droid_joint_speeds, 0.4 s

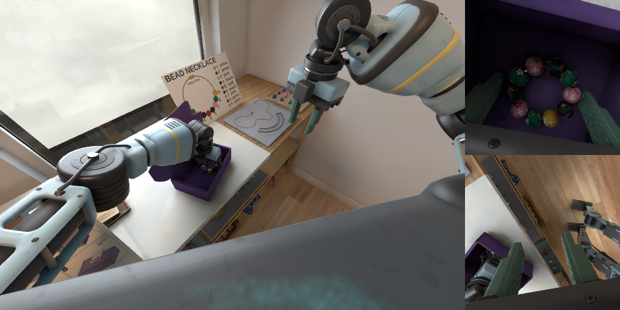R joints 101 52 -67 112 -82 111 -49, 407 -261 1151, -1 -1 -100, -94 -35 1, 43. L joints 88 -6 -108 41 -89 62 15, 572 -16 837, 10 -7 -99, -56 -83 0, 89. Torso joints 499. Base. Head -13 49. Camera 115 -17 1420, 64 -14 -76, -22 -98 0

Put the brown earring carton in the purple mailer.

[0.00, 0.00, 0.00, 0.00, 0.00, 0.00, 0.00, 0.61, 0.24, 0.15, 0.05, 0.37, 0.03, 0.15, 0.18, 0.19, 0.000, 0.000, 0.000, 0.000, 0.00, 0.00]
